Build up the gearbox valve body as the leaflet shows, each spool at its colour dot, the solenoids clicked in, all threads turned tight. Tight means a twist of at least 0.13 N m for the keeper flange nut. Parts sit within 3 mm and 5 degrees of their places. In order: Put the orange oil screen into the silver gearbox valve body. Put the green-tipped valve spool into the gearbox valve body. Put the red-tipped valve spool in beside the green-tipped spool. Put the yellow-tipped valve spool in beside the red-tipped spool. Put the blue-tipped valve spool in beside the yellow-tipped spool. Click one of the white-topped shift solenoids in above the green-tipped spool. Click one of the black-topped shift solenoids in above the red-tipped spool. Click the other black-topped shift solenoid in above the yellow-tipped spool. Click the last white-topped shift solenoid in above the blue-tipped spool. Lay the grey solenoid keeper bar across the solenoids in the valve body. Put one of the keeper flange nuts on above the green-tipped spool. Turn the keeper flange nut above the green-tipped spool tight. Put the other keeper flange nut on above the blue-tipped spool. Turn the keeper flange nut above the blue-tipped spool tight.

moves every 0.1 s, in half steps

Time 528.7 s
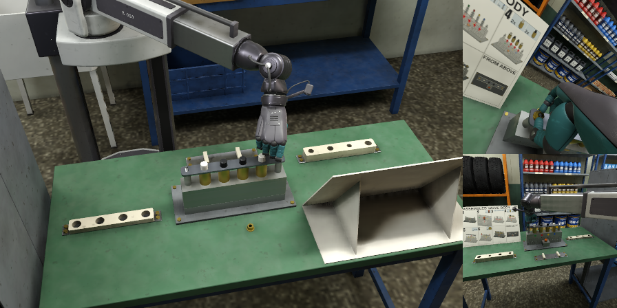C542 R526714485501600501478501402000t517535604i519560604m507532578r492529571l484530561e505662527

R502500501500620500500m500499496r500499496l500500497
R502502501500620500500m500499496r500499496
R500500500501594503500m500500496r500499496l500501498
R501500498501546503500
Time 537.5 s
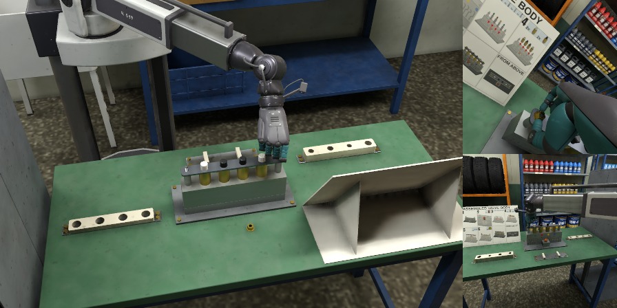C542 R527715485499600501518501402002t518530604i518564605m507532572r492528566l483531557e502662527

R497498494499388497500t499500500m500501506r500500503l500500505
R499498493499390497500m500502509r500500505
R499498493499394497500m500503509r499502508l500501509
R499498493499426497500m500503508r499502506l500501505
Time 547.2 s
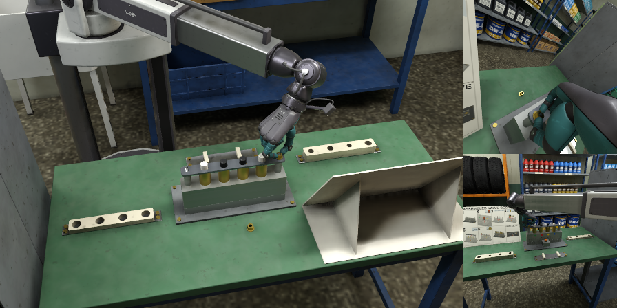C542 R527715486501600500418500443000t518535604i519560604m507532573r492528568l483530558e526662520

Rm500500497r500500496l500501498
hold
hold
R498500499500508500500t500505498i501495498r500500499
R498500499500510500500t500500501i500499500m500500501r500500501l500500501
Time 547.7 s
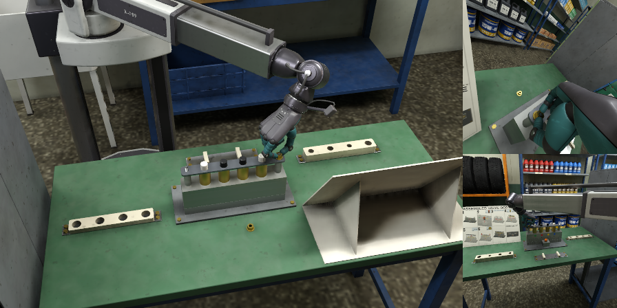C542 R527715486500600499416500446000t518535604i519560604m507532571r492529565l483531556e527663519

R497500496502476501500t500499500i500501500
R497500496502436501500
R497500496500406500500t500499500i500501500
R497500496498390499500t500498500i500501500
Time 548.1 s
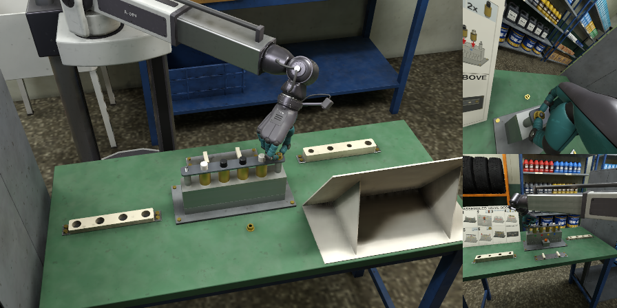C542 R527715485500600501444501417000t518534604i518562605m507532572r492529566l483531557e519662524

R496498495497382501500t500497500i500502500
R496498495498380499500t500497499
R498498495498384499500m500500501r500500501l500500501
R498498495499388497500t499500500m500502507r500501506l500500506
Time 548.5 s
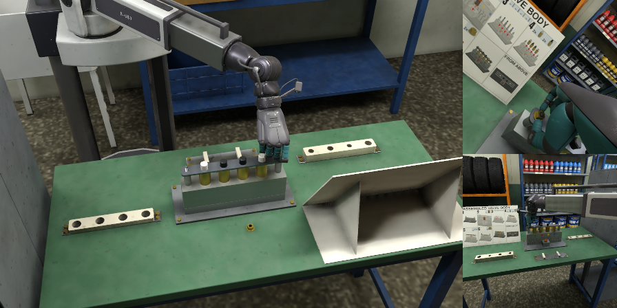C542 R527715485498600501528501404002t518530604i518564605m507532572r492529567l483531557e497662526

R499498493499390497500m500502509r500501506l500500509
R499498493499394497500t500501500m500503509r500501506l500500505
R499496493499426497500m499502507r499502504l500500502
R499496493500468496500m499501503r500501503l500501502
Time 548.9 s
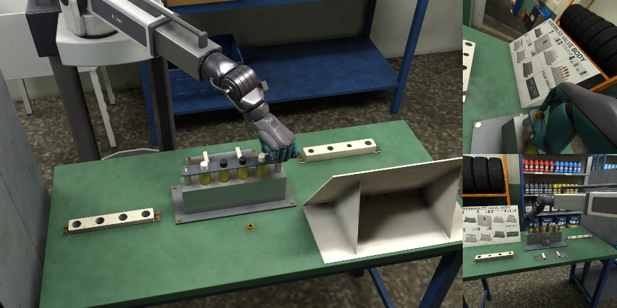C542 R527715484499600500585501447003t518531604i518564605m507535583r492530574l483531564e485662514

Rm500501503r500501503l500501506
Rm500501503r500501503
Rt500501500i500499500
R498500499500494500500t500504500i500496499l500501502
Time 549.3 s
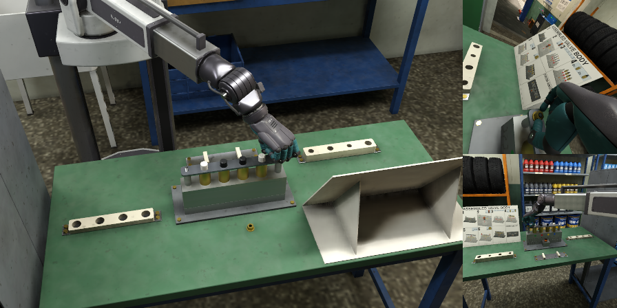C542 R527715484500600500587500450003t518531604i518564605m506536586r492531578l483532569e484662513

R498498499500488500500t500505500i501495499m500501501
R499498497500488500500i501495499
R499500497500496500500t500499500i500499500
R496500498501524498500t500503498i500497498m500499498r500499498l500500499
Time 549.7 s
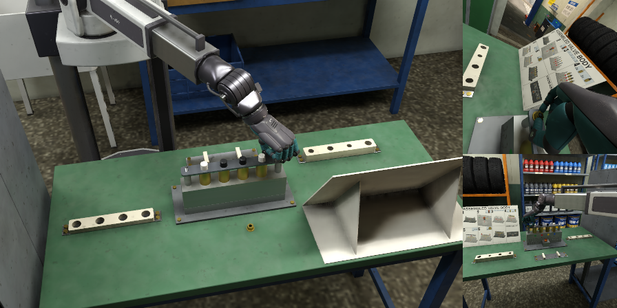C542 R527715484500600500590500456000t518533605i519560605m506536587r491532579l482532570e484662511

R496500498501558498500t501507496i501493496m500498496r500499496l501499497
R496500503502584501500t501509495i502491495m500498496l501499496
R498500504500600500500m500498496r500499496l501499496
R498498504500608500500t501510495i502490495m500498496r500499496l501499496
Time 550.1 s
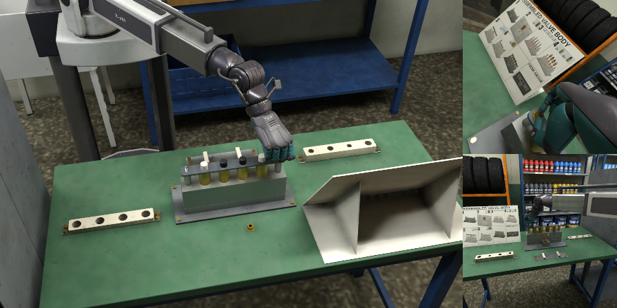C542 R526715484500600501551501414000t518534604i519560604m506534583r492531575l483531566e491662522

R501498503500612500500m500498496r500499496l501500496
R501500503498618499500m500499496r500499496l501500496
R502500501498620499500m500499496r500499496l501500496
R502500501499618502500m500499496r500499496l501500496
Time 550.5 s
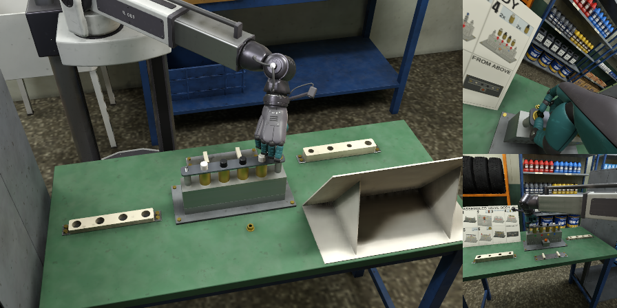C542 R526715485502600500467501406000t517535604i520560604m506532578r492529571l484531561e511662527

R502502501501620503500m500499496r500499496l500500497
R501502498501594503500m501499496r500499496l500500498
R501500498501544503500r500500496
R499500497m500500497r500500496
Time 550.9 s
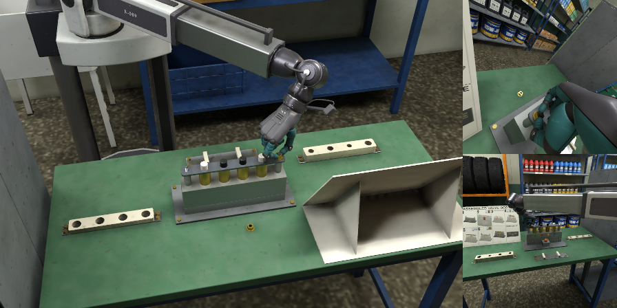C542 R527715486501600499417500444000t517535604i520560605m507531573r492528566l484531557e527663519

hold
R499500497502500501500
R499500497502504501500t501505497i500495497r500500499
R499502497500512500500t499500500i500499500m500500501r500500501
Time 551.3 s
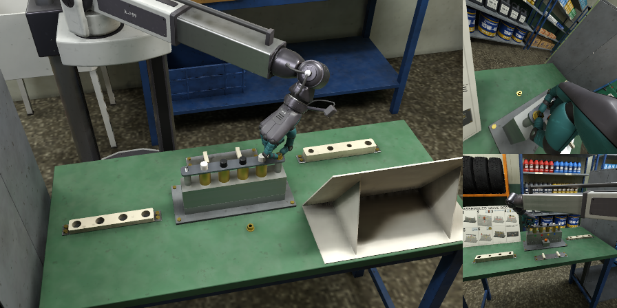C542 R527715486500600500416500445000t517535604i520560605m507531571r492528565l484531556e528663519

R499502497500494500500t500499500i500501500
R497500496502454501500
R496500495502418501500t501498500i500501500
R496500495500396500500i500501500r500500499
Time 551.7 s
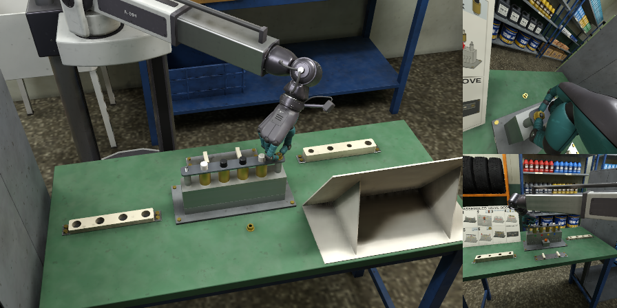C542 R527715485500600501436500423000t517533605i520562605m507531572r492528566l484531557e521663523

R497498496498386499500t500496501i500503500
R497498496498380499500t499497500
R497498496498382499500
R498498495498386499500t500500499i499500500m500501506r500500503l500499504
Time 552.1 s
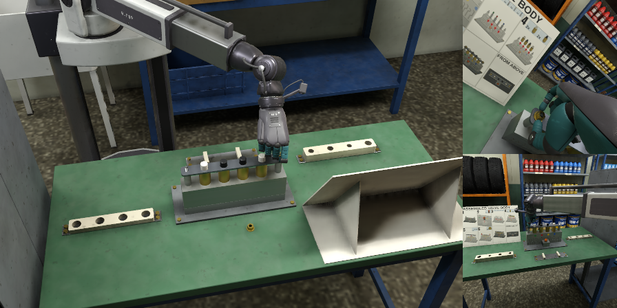C542 R527715485499600501518501402003t517530605i520565605m507531572r492528566l484531557e499662526

R498498495499388497500t501501499m500502509l499500508
R497498492499392497500i499500500m500504510r499502506l499500506
R499496493499406497500t500501500i499500500m500503508r499502506l499502509
R499496493500446496500m500503506
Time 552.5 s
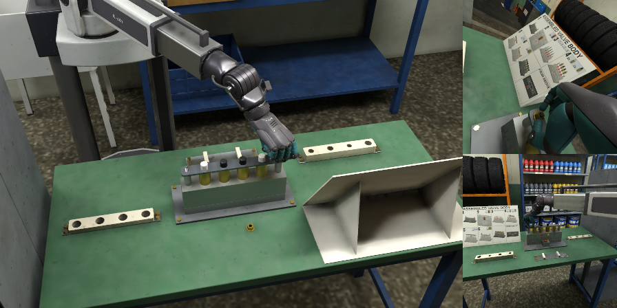C542 R527715484498600500582501443004t518531604i519564605m507535583r492530573l482531564e486662515

Rr500501503
Rr500501503
Rl500501502
R498500499500498500500t500502500i500497500l500501502
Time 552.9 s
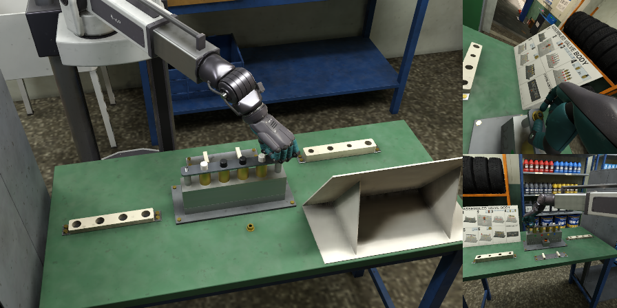C542 R527715484500600500587500450004t517531604i518564605m507536586r491531578l482532569e484663513

R500500500500490500500t500505500i500495499
R501498498500486500500
Rt500501500i501495499
R497500496500506500500t501504497i501495497m500500499r500500499
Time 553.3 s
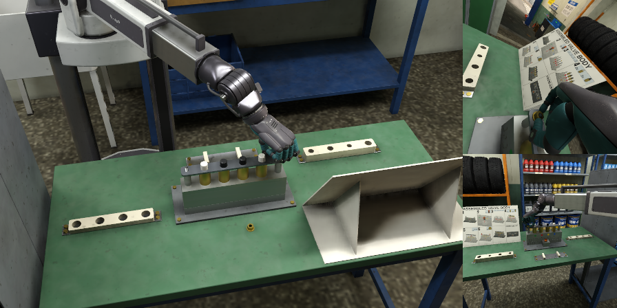C542 R527715484500600500590500456000t517533605i518560605m507536586r491531578l482533570e484662511

R496500498501530498500t502513492i503488492m500498496r500499496l501499497
R497500501501558498500t502521487i504482486
R498498504501584498500t503521486i503482486m500498496r500499496l502499496
R498498504500600500500t503523485i501481485m500498496r500499496l502500496
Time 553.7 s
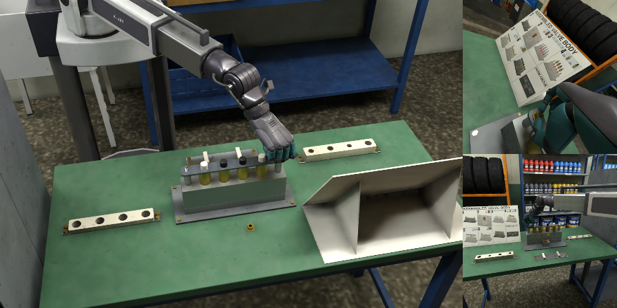C542 R527715484500600501565500424000t517534604i520559604m507534582r492530575l482531567e488663520

R498498504500610500500m500498496r500499496l502500496
R499498502500614500500i504481486m500499496r500499496l501499496
R499500502498618499500m500499496r500499496l500499496
R501500503497614501500m500499496r500499496l500499496
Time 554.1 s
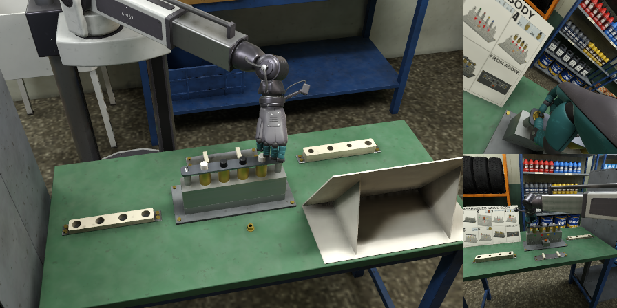C542 R526715485501600501486501401000t516535605i519559604m507533577r492529571l483531561e506662527

R500500500499586502500i504480485m500499496r500499496
R498500499499554502500m500499496r500499496l501500498
R496500500499526502500t507522484m500500497r500500496l500501498
hold
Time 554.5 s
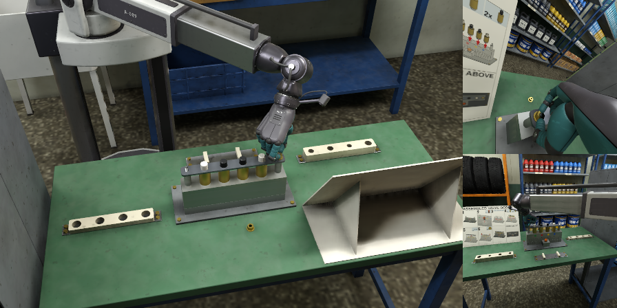C542 R527715485501600500445500417000t513535605i520560604m507532573r492528567l483530557e518662525

Rt508522483m500501498r500500497
hold
Rt507518489i503484489r500500498
Rt502506497i500494497r500501500
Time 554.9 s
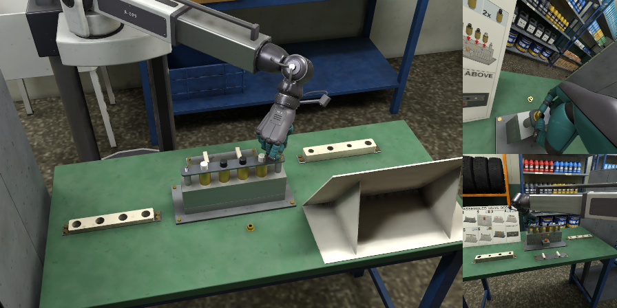C542 R527715485501600500445501417000t514535605i519560605m507532571r492528565l483531556e518662525

Rt499500500i500501500m500499501r500500501
R496500500t500499500
hold
R498500499t500498500i500501500
Rt500496501i500502500
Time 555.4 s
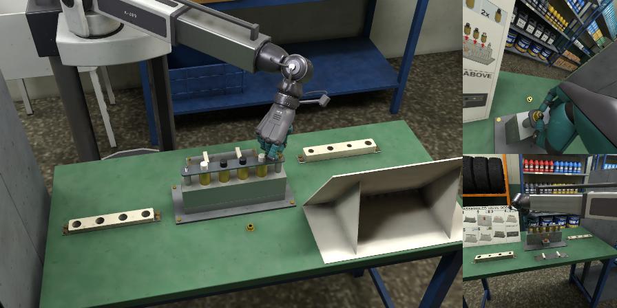C542 R527715485500600500444500417000t513533605i519562605m507531572r492528566l483531557e518662525

Rt501493499i499506500m500501505r500500503l500499504
Rt503495499i499507500m500502509r500501505l500500504
Ri499504500m500502509l500501509
Rt503500499i499500500m499503509r500501503l500500505
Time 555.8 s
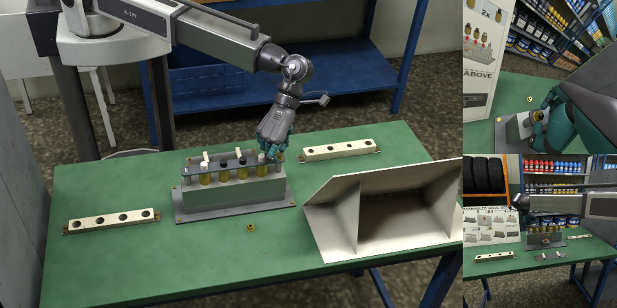C542 R527715485500600500444500417008t516528605i518569605m507533581r492529571l483531563e518662525

Rm499503506r499502507l499501505
Rm500502505r499502505l499502504
Rt501498500i500502500r499501503l500502504
R498494499t500496500i500504500r500501502l500501505
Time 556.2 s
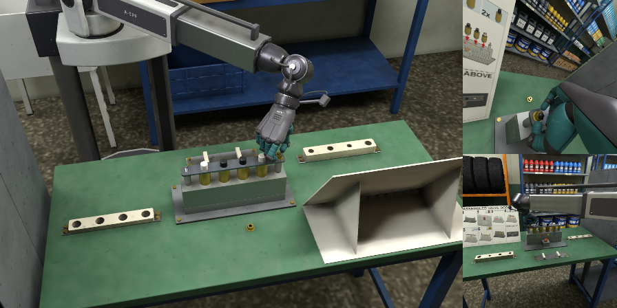C542 R527715485500600500444500417010t517527604i518569605m507536586r491531577l482533568e518662525

R498486499m500501501
R498476499
R497468496500498500500l500500501
R497462487500486500500
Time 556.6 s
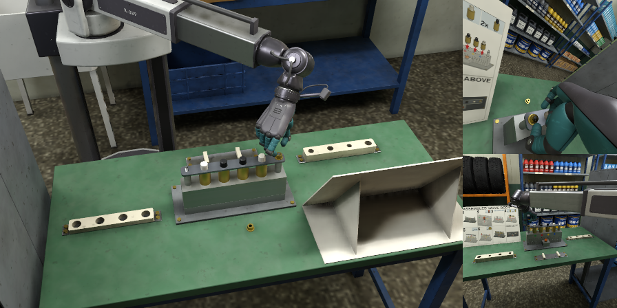C542 R527709485500600500446500416015t517524604i518571605m507536587r491532578l482533570e518658525

R499462477500474500500
R499474468500462500500
R499484463500456500500
R497492462500452500500
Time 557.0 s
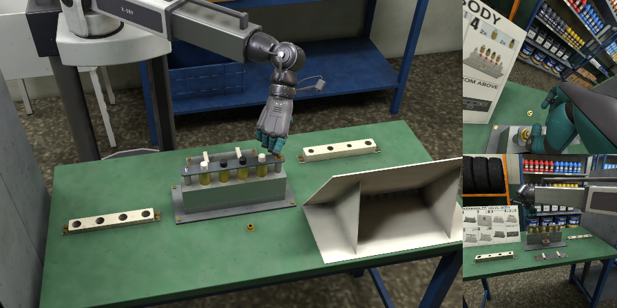C542 R527704478500600500473500404015t517524604i518571605m507536587r491532578l482533570e512653522

R498498465498450499500
R497502467498452499500
R497502467498452499500
R495502466498450499500
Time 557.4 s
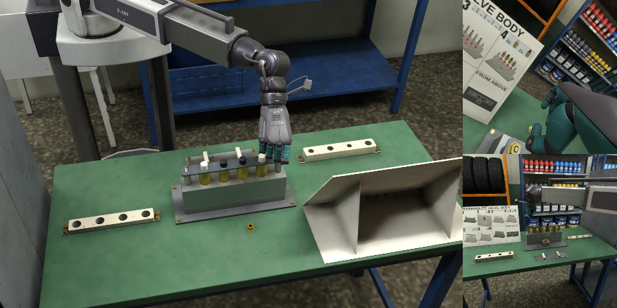C542 R527704471500600500509500400015t517524604i518571605m507536587r491532578l482533570e503653516

R492504467500450500500
R491504470500452500500
R491504470499452497500
R486504470499452497500
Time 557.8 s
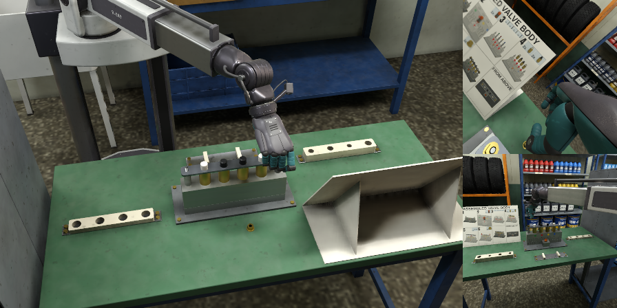C542 R525705465500600500545500411015t517524604i518571605m507536587r491532578l482533570e494654508

R483504471500452500500
R482502475500450500500
R478504477500450500500
R474504480500452500500
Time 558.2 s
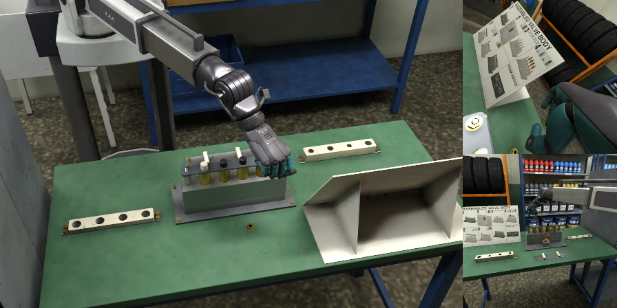C542 R521706460499600499575500433015t517524604i518571605m507536587r491532578l482533570e484655497

R473504482501452498500
R472506485503452499500
R471510487502452501500
R470518489502452501500
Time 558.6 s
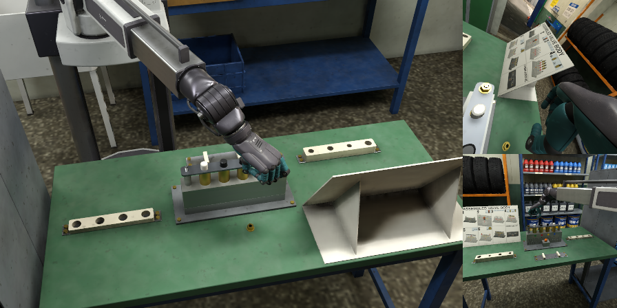C542 R516707458500600500593500464015t517524604i518571605m507536587r491532578l482533570e476656486

R469530491502450501500
R470552489502450501500
R474576489500452500500
R481600493502454501500
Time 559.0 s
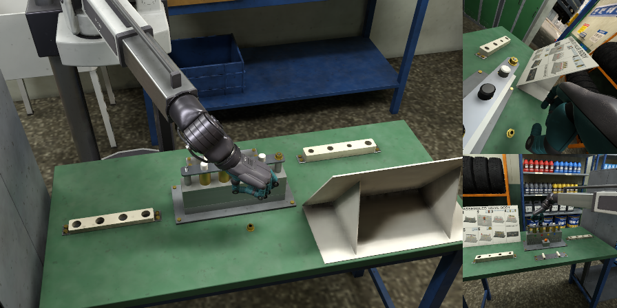C542 R510721456500600499600500501015t517524604i518571605m507536587r491532578l482533570e471665475

R488618496502456501500
R495616497500462500500
R496602498500468500500
R498574499502478501500
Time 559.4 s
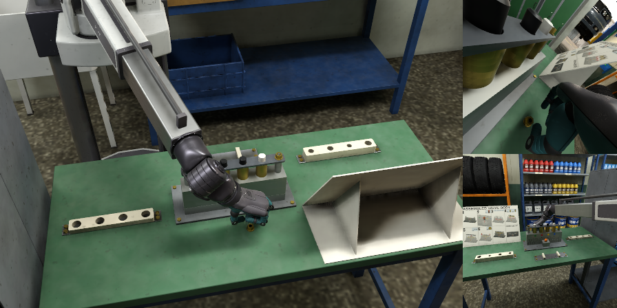C542 R509744455500600500596500528015t517524604i518571605m507536587r491532578l482533570e472687466

R498546499500488500500
R498522499500494500500
hold
hold
hold
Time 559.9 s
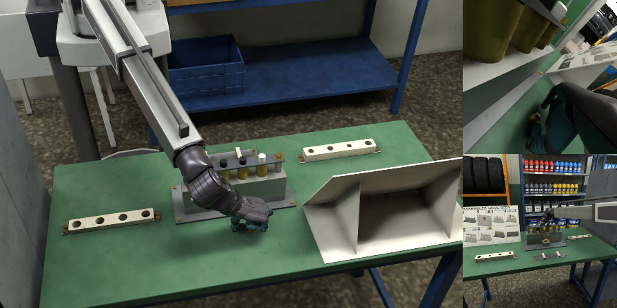C542 R509748455500600500595500532015t517524604i518571605m507536587r491532578l482533570e473692464

hold
hold
R498500499
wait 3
R497502501500498500500t500503500i500497500
R497506501t500505500i500495500
R497510501500498500500
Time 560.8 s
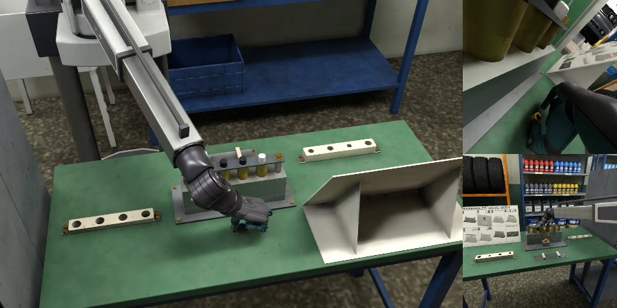C542 R509749456500600500595500532011t517526604i518569605m507536587r491532578l482533570e473693464

R498512499i500495500
R498510499t500502500i500495499
R498506499t500502500i501495499
Rt500502500i501495499
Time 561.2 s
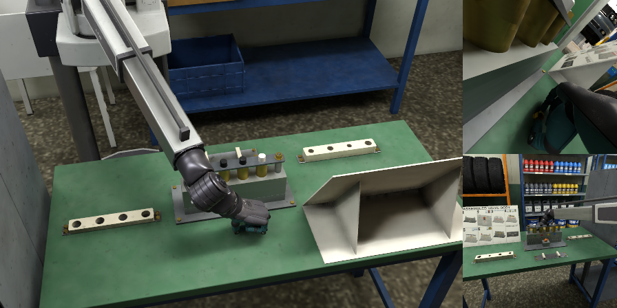C542 R509751456500600500594500533004t517530604i518563605m507536587r491532578l482533570e473695464

Rt501503500i501495499
Rt500503500i500495499
Rt500501500i500499500
Rt500501499i500498499m500499499r500499499l501500500
